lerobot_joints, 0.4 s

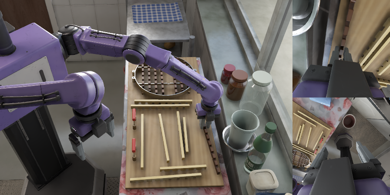R joints 132 5 62 60 98 116 -172, 539 -18 391, 0 0 -100, 0 -100 0, 94. L joints 103 19 -19 47 36 -67 -54, 594 501 34, 0 0 -100, -64 -77 0, 18. Torso joints 767. Base. Camera 971 -264 1074, -48 50 -73, 73 68 -1
{"right_j1.pos": 132.1, "right_j2.pos": 4.8, "right_j3.pos": 62.0, "right_j4.pos": 59.8, "right_j5.pos": 98.3, "right_j6.pos": 115.9, "right_j7.pos": -172.3, "right_grip.pos": 100, "left_j1.pos": 103.1, "left_j2.pos": 18.9, "left_j3.pos": -19.4, "left_j4.pos": 47.0, "left_j5.pos": 36.1, "left_j6.pos": -67.2, "left_j7.pos": -54.2, "left_grip.pos": 19, "t1.pos": 767.5, "forward.pos": 0.0, "left.pos": 0.0, "turn_left.pos": 0.0}

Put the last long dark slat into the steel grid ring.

{"right_j1.pos": 132.1, "right_j2.pos": 4.7, "right_j3.pos": 62.0, "right_j4.pos": 59.8, "right_j5.pos": 98.3, "right_j6.pos": 115.9, "right_j7.pos": -172.3, "right_grip.pos": 100, "left_j1.pos": 103.1, "left_j2.pos": 18.9, "left_j3.pos": -19.4, "left_j4.pos": 47.1, "left_j5.pos": 36.0, "left_j6.pos": -67.2, "left_j7.pos": -54.2, "left_grip.pos": 0, "t1.pos": 767.4, "forward.pos": 0.0, "left.pos": -0.1, "turn_left.pos": 0.0}
